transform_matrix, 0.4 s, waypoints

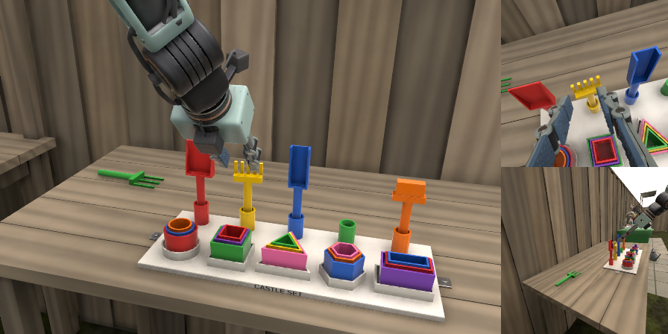R 517 -198 932, 71 -1 -70, 0 -100 1, 40. Base. Camera -133 -392 1202, 89 24 -39, 26 -97 1
matrix: 0.701 0.002 0.714 0.517 0.009 -1.000 -0.006 -0.198 0.714 0.010 -0.701 0.932; gripper: 0.040
base: 0.000 0.000 0.000

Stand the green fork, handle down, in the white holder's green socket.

matrix: 0.708 0.002 0.707 0.546 0.004 -1.000 -0.001 -0.144 0.707 0.003 -0.708 1.015
